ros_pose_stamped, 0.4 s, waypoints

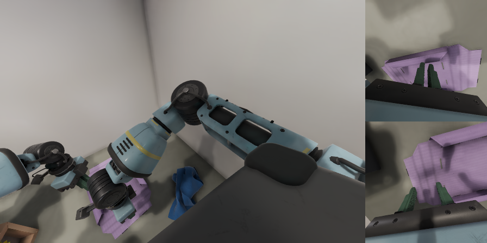R 375 50 49, 6 2 -100, 98 17 6, 50. L 539 162 53, -23 -18 -96, 92 -37 -15, 9. Base. Camera 152 -46 583, 64 -41 -65, -55 -84 0
right_pose: {position: {x: 0.3753, y: 0.0499, z: 0.0488}, orientation: {x: 0.645, y: 0.764, z: 0.027, w: 0.015}}
right_gripper: {position: 0.0501}
left_pose: {position: {x: 0.5392, y: 0.1616, z: 0.0529}, orientation: {x: 0.816, y: 0.560, z: -0.144, w: 0.008}}
left_gripper: {position: 0.0094}
base: {forward: 0.0000, left: 0.0000, turn_left: 0.000}

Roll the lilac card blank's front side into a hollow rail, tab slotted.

right_pose: {position: {x: 0.3472, y: 0.0457, z: 0.0366}, orientation: {x: 0.645, y: 0.764, z: 0.023, w: 0.020}}
left_pose: {position: {x: 0.5498, y: 0.1078, z: 0.0344}, orientation: {x: 0.659, y: 0.725, z: -0.197, w: 0.016}}
left_gripper: {position: 0.0004}
base: {forward: 0.0000, left: 0.0001, turn_left: 0.000}
